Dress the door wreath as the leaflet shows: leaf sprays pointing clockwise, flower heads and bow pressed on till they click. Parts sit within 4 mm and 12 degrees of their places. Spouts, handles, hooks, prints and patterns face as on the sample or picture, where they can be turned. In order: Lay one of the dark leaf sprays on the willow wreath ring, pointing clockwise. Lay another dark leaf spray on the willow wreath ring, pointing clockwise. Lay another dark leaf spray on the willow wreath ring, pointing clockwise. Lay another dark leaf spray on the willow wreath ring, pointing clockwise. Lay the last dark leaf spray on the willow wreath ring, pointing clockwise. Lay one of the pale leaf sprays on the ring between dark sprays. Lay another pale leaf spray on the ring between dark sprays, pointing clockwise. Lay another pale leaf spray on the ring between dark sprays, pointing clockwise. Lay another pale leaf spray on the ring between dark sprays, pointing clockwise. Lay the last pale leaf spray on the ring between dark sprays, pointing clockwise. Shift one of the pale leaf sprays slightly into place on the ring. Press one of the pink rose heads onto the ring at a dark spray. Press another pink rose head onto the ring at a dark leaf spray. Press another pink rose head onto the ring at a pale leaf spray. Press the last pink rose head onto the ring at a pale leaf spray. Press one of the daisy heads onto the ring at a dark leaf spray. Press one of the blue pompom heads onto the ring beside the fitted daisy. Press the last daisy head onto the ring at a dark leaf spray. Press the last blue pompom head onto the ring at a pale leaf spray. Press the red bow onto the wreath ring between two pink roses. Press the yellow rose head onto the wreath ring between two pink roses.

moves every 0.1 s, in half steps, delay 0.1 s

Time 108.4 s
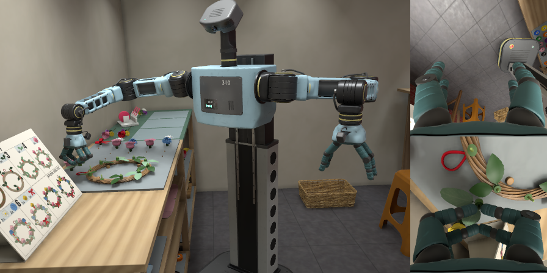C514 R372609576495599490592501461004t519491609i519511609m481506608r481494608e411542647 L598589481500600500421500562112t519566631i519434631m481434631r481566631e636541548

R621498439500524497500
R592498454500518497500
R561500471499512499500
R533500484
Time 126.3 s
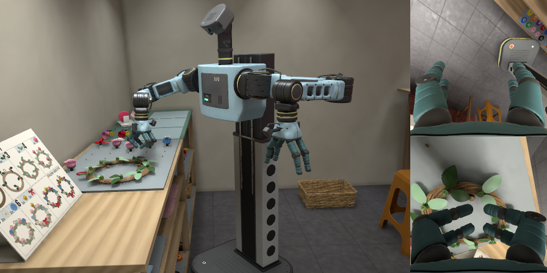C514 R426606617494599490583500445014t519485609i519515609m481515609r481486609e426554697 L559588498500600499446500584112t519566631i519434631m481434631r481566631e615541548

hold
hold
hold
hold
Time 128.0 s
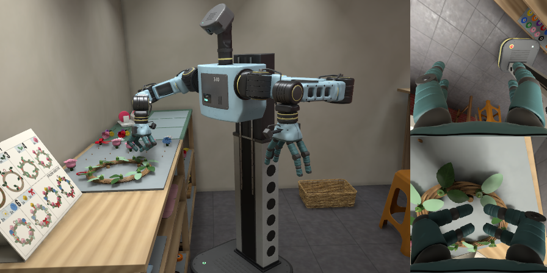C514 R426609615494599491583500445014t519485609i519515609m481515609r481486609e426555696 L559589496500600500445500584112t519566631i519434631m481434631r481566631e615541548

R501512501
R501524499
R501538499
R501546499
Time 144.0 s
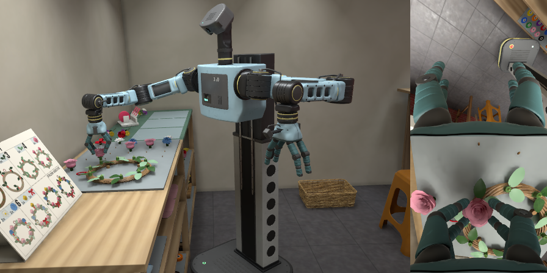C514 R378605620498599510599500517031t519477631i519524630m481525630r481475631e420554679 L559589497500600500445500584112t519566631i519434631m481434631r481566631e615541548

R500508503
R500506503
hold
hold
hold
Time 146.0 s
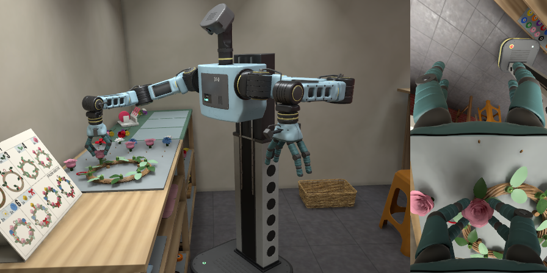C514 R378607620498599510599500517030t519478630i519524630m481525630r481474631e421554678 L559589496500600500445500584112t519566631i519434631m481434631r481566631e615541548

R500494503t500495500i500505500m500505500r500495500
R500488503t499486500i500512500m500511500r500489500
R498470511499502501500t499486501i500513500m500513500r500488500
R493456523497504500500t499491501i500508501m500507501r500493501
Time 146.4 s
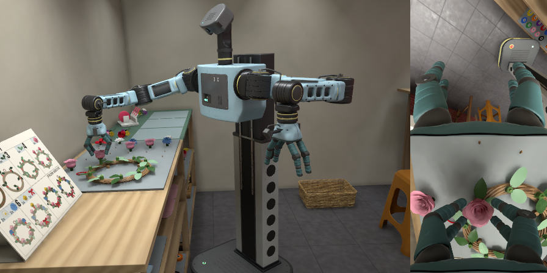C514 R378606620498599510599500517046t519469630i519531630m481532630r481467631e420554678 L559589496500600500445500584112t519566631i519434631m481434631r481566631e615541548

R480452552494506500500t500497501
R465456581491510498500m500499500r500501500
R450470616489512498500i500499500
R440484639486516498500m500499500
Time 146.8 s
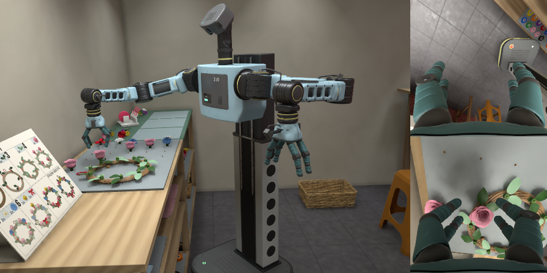C514 R374598628499600507599500513058t519463631i519537631m481537631r481463631e421551684 L559589496500600500445500584112t519566631i519434631m481434631r481566631e615541548

R435494654484518499500
R434500658484518499500
R434506658483518501500
R435508654483518501500
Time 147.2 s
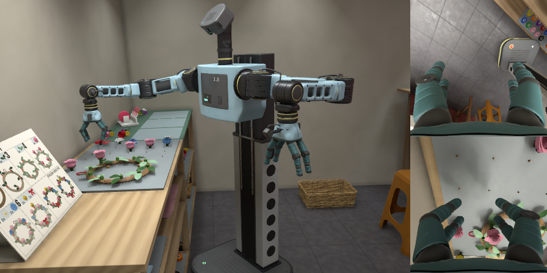C514 R363597652500600498600500504057t519463631i519536631m481537631r481464631e425549697 L559588497500600500445500584112t519566631i519434631m481434631r481566631e615541548

R443510636486516501500
R453508613490514502500
R468508578493510502500
R483504546
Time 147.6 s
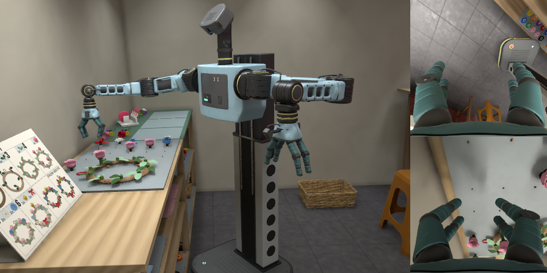C514 R354599674500599490600500495057t519463631i519536631m481537631r481464631e427547702 L559588497500600500445500584112t519566631i519434631m481434631r481566631e615541548

hold
R498498509
hold
hold
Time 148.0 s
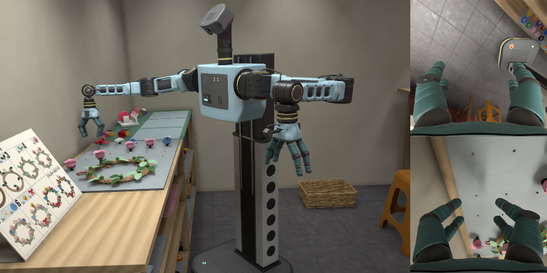C514 R352600678499599488600500493057t519463631i519536631m481537631r481464631e427547702 L559588497500600500445500584112t519566631i519434631m481434631r481566631e615541548

hold
hold
hold
R503498497
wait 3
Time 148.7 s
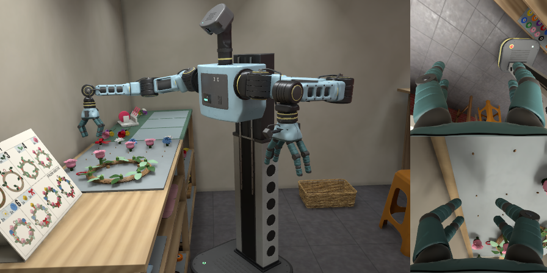C514 R352600677499599489600500493057t519463631i519536631m481537631r481464631e427547702 L559588497500600500445500584112t519566631i519434631m481434631r481566631e615541548

hold
B503503503
B510512513
B520525525
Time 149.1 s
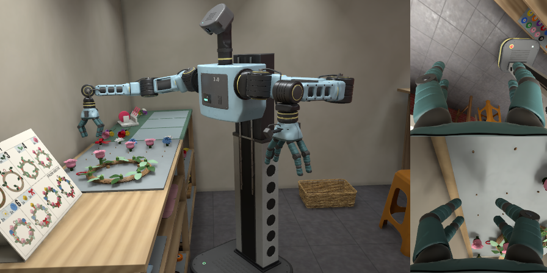C514 R352600676499599488600500494057t519463631i519536631m481537631r481464631e427547701 L559588496500600500445500583112t519566631i519434631m481434631r481566631e615541547

B528536535
B532541540
B531540541
B527534535
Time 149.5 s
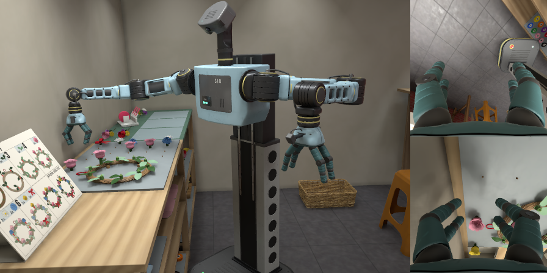C514 R347599636500599489600500504057t519463631i519536631m481537631r481464631e419547674 L572589479500600500436500577112t519566631i519434631m481434631r481566631e621541538

B518523523
B508510510
hold
hold
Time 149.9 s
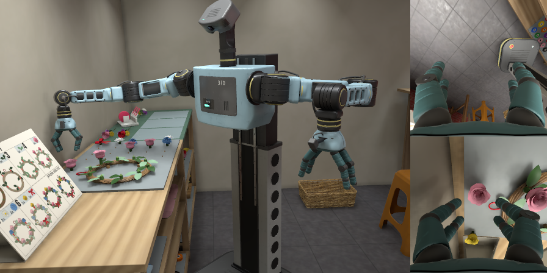C514 R346599615501599489600500510057t519463631i519536631m481537631r481464631e415547653 L580589471500600500432500573112t519566631i519434631m481434631r481566631e627541533

hold
hold
hold
hold
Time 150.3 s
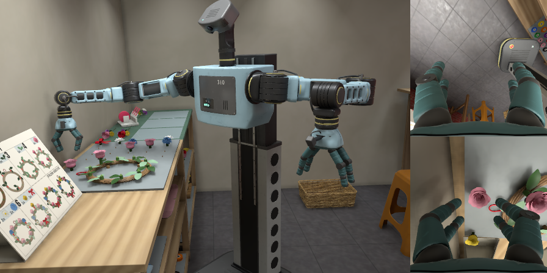C514 R345600616501599489600500510057t519463631i519536631m481537631r481464631e415547653 L579589472500600500432500573112t519566631i519434631m481434631r481566631e627541532

hold
hold
hold
hold
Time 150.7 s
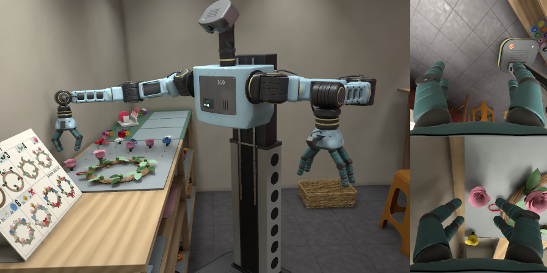C514 R345600616501599489600500510057t519463631i519536631m481537631r481464631e415547653 L579588473500600500432500573112t519566631i519434631m481434631r481566631e627541532

hold
hold
R501504501
R501508501
R501512501
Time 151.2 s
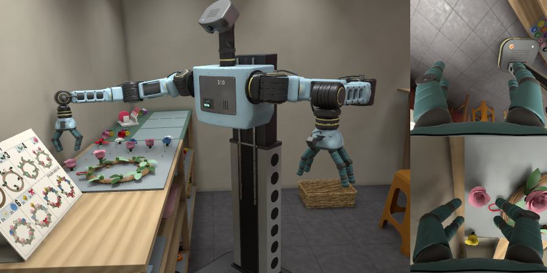C514 R345600616501599489600500510057t519463631i519536631m481537631r481464631e415547653 L579588472500600500432500573112t519566631i519434631m481434631r481566631e627541532

R501512501
R501510501
hold
R501504501
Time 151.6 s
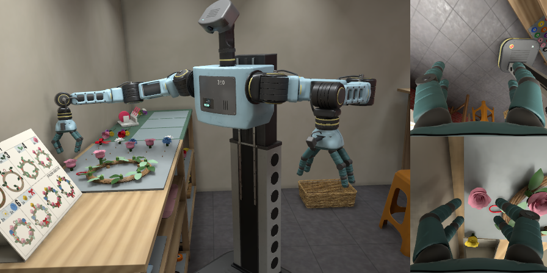C514 R345602616501599489600500510057t519463631i519536631m481537631r481464631e415547653 L579589472500600500432500573112t519566631i519434631m481434631r481566631e627541532

hold
hold
hold
hold
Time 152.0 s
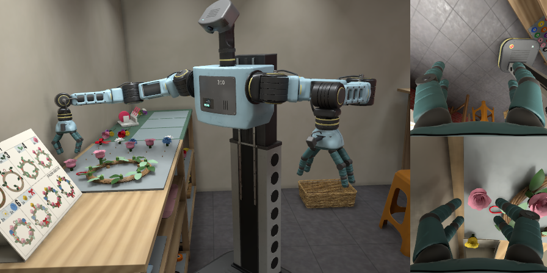C514 R345602616501599489600500510057t519463631i519536631m481537631r481464631e415548652 L579588472500600500432500573112t519566631i519434631m481434631r481566631e627541532

R504512498500498500500
R505524497500494500500
R505538494
R504544496
R503544497
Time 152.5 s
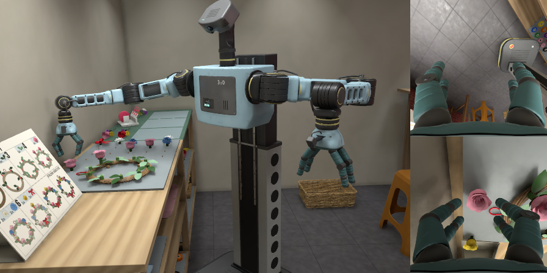C514 R346606615501599489599500512057t519463631i519536631m481537631r481464631e415549652 L579588472500600500432500573112t519566631i519434631m481434631r481566631e627541532

R503536500500498500500
R501524501
R501516501t500506500i500494500m500494500r500506500
R501510501t500512500i500488500m500488500r500512500
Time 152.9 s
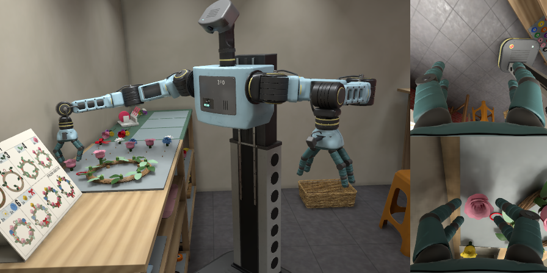C514 R346612615502599489599500513057t519463631i519536631m481537631r481464631e415551651 L579588472500600500432500573112t519566631i519434631m481434631r481566631e627541532

Rt500512500i500488500m500488500r500512500
R501502501i500492500m500492500r500508500
Rt500503499i500495499m500495499r500505499
Ri500495499
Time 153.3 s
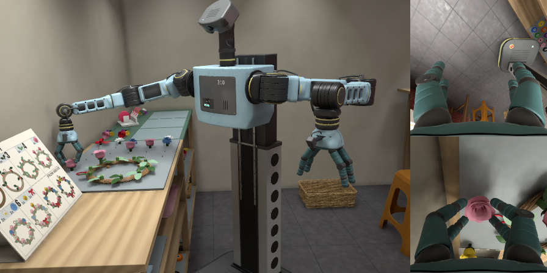C514 R346614615502599489599500513038t519474631i519528631m481527631r481473631e415551651 L579588472500600500432500573112t519566631i519434631m481434631r481566631e627541532

Rr500504499
Ri500496499r500503499
Rm500498499
hold
hold
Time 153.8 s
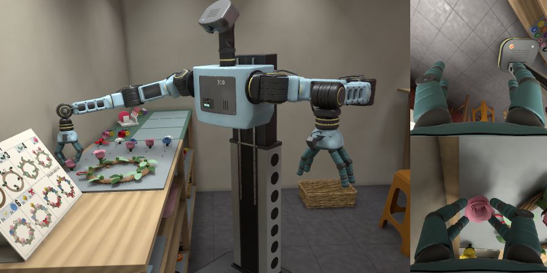C514 R346614615502599489599500513037t519474631i519527631m481526631r481474631e415551651 L579588472500600500432500573112t519566631i519434631m481434631r481566631e627541532

R503492500500500503500
R503482500500498503500
R504458498500492503500
R507436495500480500500
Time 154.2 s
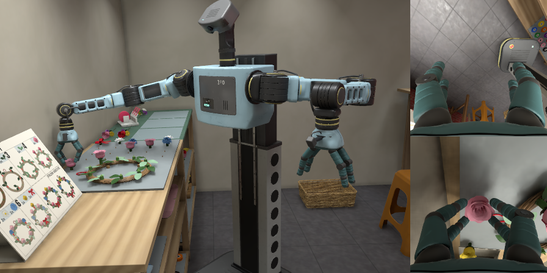C514 R346612615501599489599501514036t519474631i519527631m481526630r481474630e415551651 L579588472500600500432500573112t519566631i519434631m481434631r481566631e627541532

R516420488500456500500
R524418479500432500500
R531434471500412500500
R535456467501398499500
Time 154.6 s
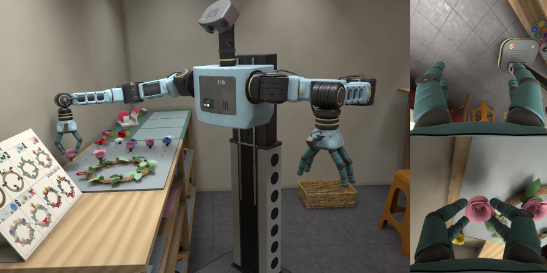C514 R348600612503599490592501539036t519474631i519526631m481526630r481474630e415548653 L579588472500600500432500573112t519566631i519434631m481434631r481566631e627541532

R535478464501390499500i500496499m500498500
R536490463501386499500
R537496461500384500500
R539498462500384500500
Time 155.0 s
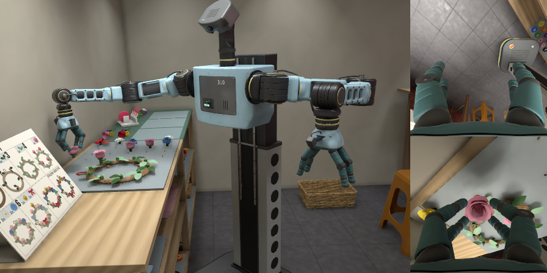C514 R354596607509599494553500585036t519474631i519526631m481526630r481474630e414547650 L579589472500600500432500573112t519566631i519434631m481434631r481566631e627541532

R539500462500384500500
R539500462500384500500
R539498462500386500500
R539498462500386500500
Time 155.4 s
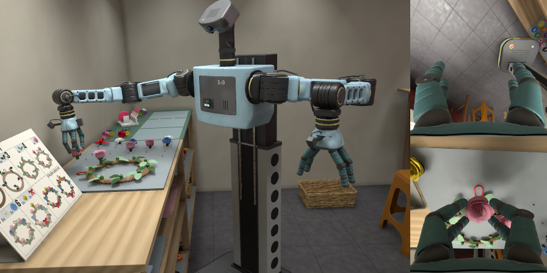C514 R360596600510600501490500599036t519474631i519526630m481525631r481474630e414547649 L579589472500600500432500573112t519566631i519434631m481434631r481566631e627541532

R540498464501386499500
R540498464501384499500
R539498462500384500500
R539500462500384500500
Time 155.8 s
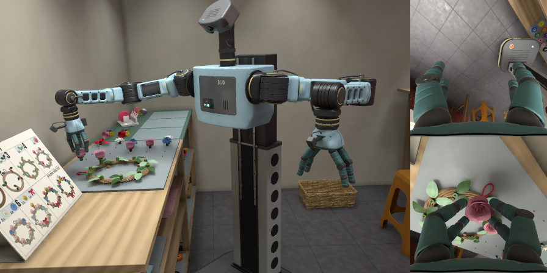C514 R366596594507599508432499573036t519474631i519526630m481525631r481474630e413547647 L579589472500600500432500573112t519566631i519434631m481434631r481566631e627541532

R539500462500386500500
R539500465501388499500
R535500470501398499500
R531500474500414500500
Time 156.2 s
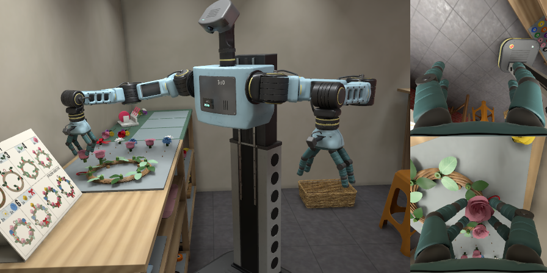C514 R372596588501599511401499517036t519474631i519526630m481525631r481474630e413547647 L579589472500600500432500573112t519566631i519434631m481434631r481566631e627541532

R522498482499440499500
R515498489499462499500
R507500495
hold
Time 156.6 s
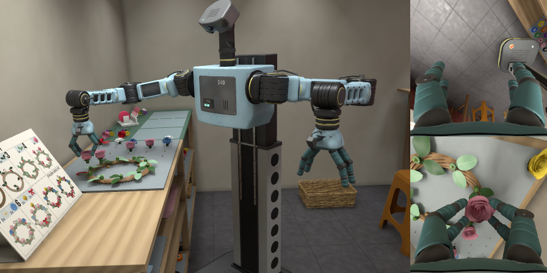C514 R376596585497599510401499483036t519474631i519526630m481525631r481474630e413547647 L579589472500600500432500573112t519566631i519434631m481434631r481566631e627541532

hold
hold
R500500503
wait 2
R501500501
hold
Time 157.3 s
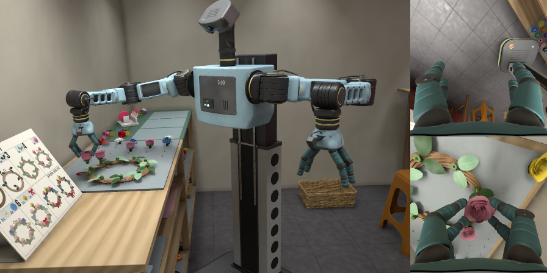C514 R376596585497599510402499481037t519474631i519527631m481525631r481474630e413548647 L579589472500600500432500573112t519566631i519434631m481434631r481566631e627541532

R503500503
hold
hold
R500500503
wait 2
R503508497t500505499i500491498m500494499r500508499
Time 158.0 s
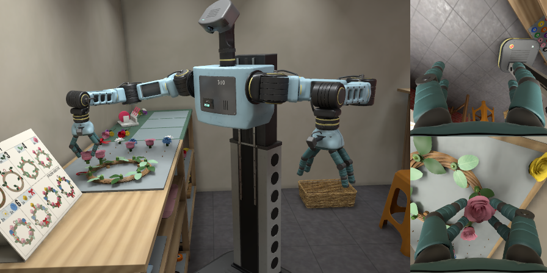C514 R376597585497599510402499481037t519474631i519527631m481525631r481474630e413548647 L579589472500600500432500573112t519566631i519434631m481434631r481566631e627541532

R507516493t500506499i500490498r500509498
R509524490499498499500m500493498
R509528490t500503499i500493499m500497499r500505499
R508526494
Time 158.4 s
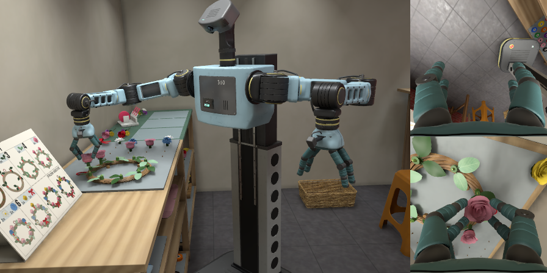C514 R377599584498599510402500481036t519475631i519527631m481525631r481475630e413548646 L579589472500600500432500573112t519566631i519434631m481434631r481566631e627541532

R504522498500500500500
R501518501
R501514501
R501512501
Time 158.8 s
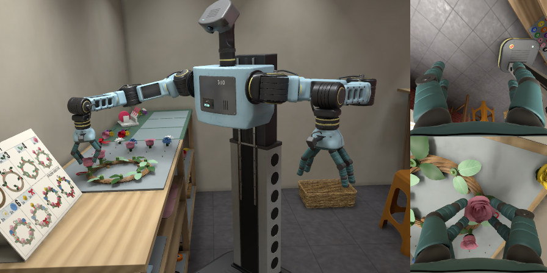C514 R377603583498599510402500481037t519474630i519527631m481526630r481474630e413550646 L579589472500600500432500573112t519566631i519434631m481434631r481566631e627541532

R501510501
R501510501
R500510503
hold
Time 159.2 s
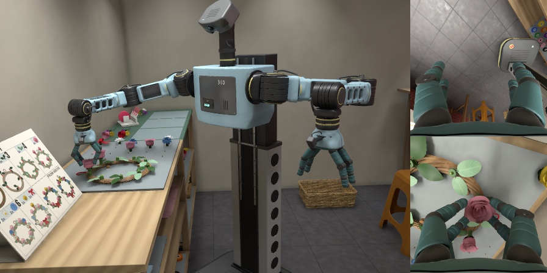C514 R377605583498599510402500481036t519474630i519527631m481525630r481475630e413550646 L579589472500600500432500573112t519566631i519434631m481434631r481566631e627541532

R499506501i500495499r500503499
Rt500504500i500495499m500495499r500505499
Rt500502501i500497500m500497500r500503500
Ri500498500
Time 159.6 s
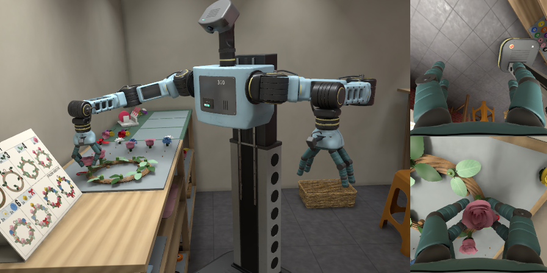C514 R377606583498599510402500481028t519478630i519522630m481522630r481478630e414551646 L579589472500600500432500573112t519566631i519434631m481434631r481566631e627541532

Rt500502500i500496499m500498500r500503500
R501500501t500503499i500495499m500497500r500504499
hold
hold
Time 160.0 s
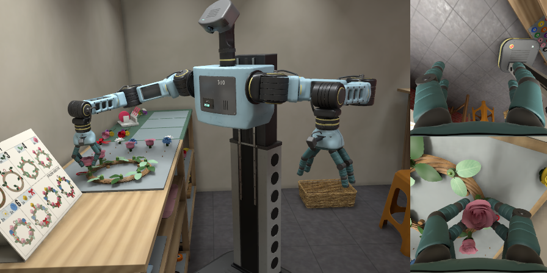C514 R377606583498599510402500481027t519478630i519522630m481521630r481479630e414551646 L579589472500600500432500573112t519566631i519434631m481434631r481566631e627541532

R500502503497500500500m500497499
R502504504493500499500
R502506504492500500500
R502506504492500500500
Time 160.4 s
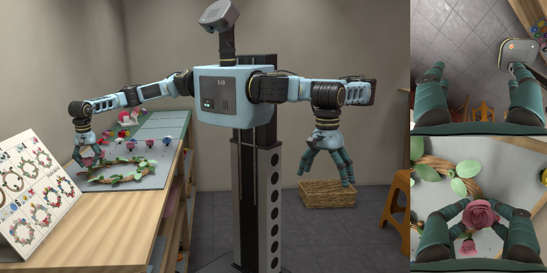C514 R377607583498600508402500481027t519478630i519521630m481520630r481479630e414551646 L579589472500600500432500573112t519566631i519434631m481434631r481566631e627541532

R500506503
R500508503
R501508501497500500500
R501508501
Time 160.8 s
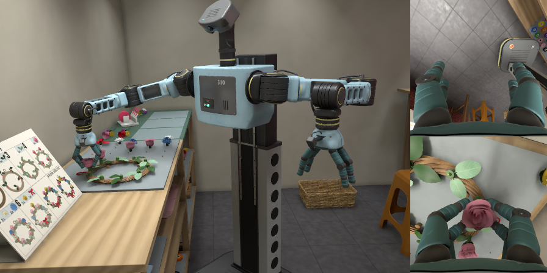C514 R377608583498600505402499481027t519478630i519521630m481520630r481479630e414551648 L579589472500600500432500573112t519566631i519434631m481434631r481566631e627541532

R501508501
hold
R500506503t500504500i500494499m500496500r500504500
Rt500502500i500497499m500498500r500503500
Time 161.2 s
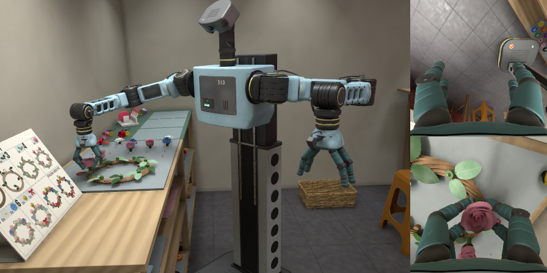C514 R377609583498600504402499481023t519480630i519519630m481519629r481481630e414551648 L579589472500600500432500573112t519566631i519434631m481434631r481566631e627541532

Rt500502500i500497499m500497500r500504500
Ri500499500m500499500r500501500
Rt500502500i500499500r500501500
hold
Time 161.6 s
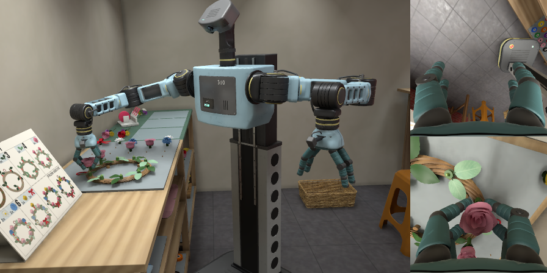C514 R377610583498600504402499481020t519482630i519517630m481516629r481483630e414551648 L579589472500600500432500573112t519566631i519434631m481434631r481566631e627541532

Rt500501500
Ri500500501m500501501r500500501
R501498501t500499501m500502501r500499501
R501496501i500501501
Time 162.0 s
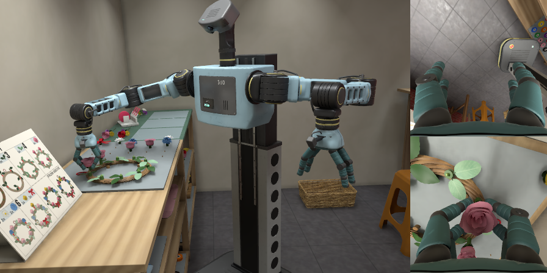C514 R377610583498600504402499481020t519482630i519518630m481517630r481483630e414551648 L579589472500600500432500573112t519566631i519434631m481434631r481566631e627541532

R501494501r500498500
R501494501t500498500i500502500m500502500r500498500
R501494501r500498500
R501496501499500501500r500498500
